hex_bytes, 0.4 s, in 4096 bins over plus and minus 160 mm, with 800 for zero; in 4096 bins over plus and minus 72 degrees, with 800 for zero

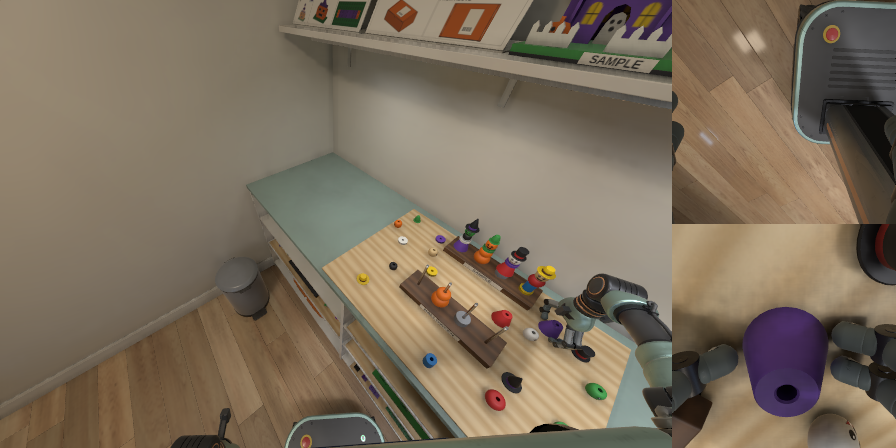R 666 730 259, 0 100 -1, -16 -1 -99, 55, tips 0 -36 134, 12 36 136, -12 36 136. L -254 808 -21, 0 100 0, 100 0 4, 126, tips 0 75 145, 12 -74 147, -12 -74 147. Base. Camera 1544, 0 71 70, 100 0 0

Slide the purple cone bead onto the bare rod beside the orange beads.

8037FD835800800800A3E8008457BE8007C07BE8007AB7BE800800800800800800000800800800800800800800800800800800800
